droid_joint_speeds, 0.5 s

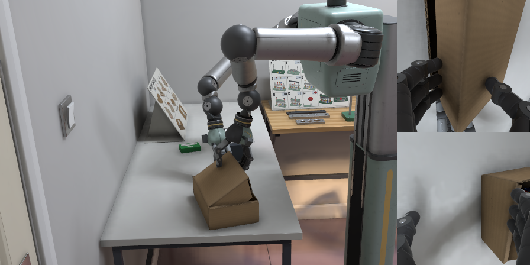R joints 58 44 -84 105 -59 -9 44, 434 -87 859, -5 43 -90, -11 89 44, 122, tips 0 -71 145, 23 69 147, 0 69 147, -23 69 147. L joints 99 8 -122 121 -68 -23 26, 422 50 930, 31 4 -95, 95 10 31, 57, tips 0 38 145, 23 -36 147, 0 -37 147, -23 -36 147. Torso joints 823. Base. Camera 648 1521 1598, -8 -94 -34, -99 10 -6

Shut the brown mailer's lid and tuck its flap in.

[0.00, 0.00, 0.00, 0.00, 0.00, 0.00, 0.00, 0.16, 0.000, 0.000, 0.000, 0.000, 0.000, -0.002, 0.000, -0.002, -0.001, 0.000, 0.000, 0.000, -0.07, 0.04, 0.00, -0.03, 0.07, 0.05, -0.09, 0.67, 0.000, -0.002, -0.001, 0.000, 0.000, 0.000, 0.000, 0.003, 0.001, 0.000, 0.002, 0.000, 0.000, 0.000, 0.000, 0.000]
